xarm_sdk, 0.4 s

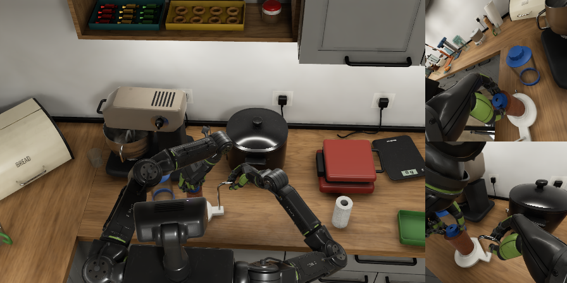R 520 -111 173, -8 64 -76, 99 13 0, 10, tips 15 34 124, 23 59 126, 6 59 125, -10 40 66, -21 39 60. L 504 25 180, 0 1 -100, 44 -90 -1, 37, tips 15 -21 124, 24 -72 125, 6 -74 126, -10 -41 61, -22 -40 55. Camera -603 -194 1637, 67 9 -74, 8 -100 -4
right.set_servo_cartesian([520.2, -111.4, 172.9, 179.9, -40.2, 97.8])
right.set_gripper_position(88)
right.move_thumb(15.3, 34.2, 124.4)
right.move_index(23.3, 59.2, 125.6)
right.move_middle(6.3, 59.1, 125.1)
right.move_ring(-9.7, 40.0, 66.1)
right.move_little(-21.2, 39.1, 59.6)
left.set_servo_cartesian([504.3, 25.5, 180.2, -179.5, 0.1, 26.1])
left.set_gripper_position(331)
left.move_thumb(15.4, -20.7, 124.0)
left.move_index(23.6, -72.3, 124.9)
left.move_middle(5.9, -73.8, 125.7)
left.move_ring(-9.9, -41.5, 60.7)
left.move_little(-21.9, -39.8, 55.3)

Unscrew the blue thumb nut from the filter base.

right.set_servo_cartesian([520.0, -110.7, 173.2, 179.9, -40.2, 97.7])
right.move_thumb(15.4, 34.0, 124.5)
right.move_index(23.3, 59.7, 125.5)
right.move_middle(6.3, 58.3, 125.1)
right.move_ring(-9.8, 39.9, 66.0)
right.move_little(-21.0, 39.0, 59.6)
left.set_servo_cartesian([504.2, 25.8, 180.3, -180.0, 0.1, -23.1])
left.set_gripper_position(332)
left.move_thumb(15.5, -20.5, 124.0)
left.move_index(23.6, -73.1, 124.9)
left.move_middle(5.9, -73.9, 125.7)
left.move_ring(-9.9, -40.8, 64.8)
left.move_little(-20.9, -39.8, 57.3)
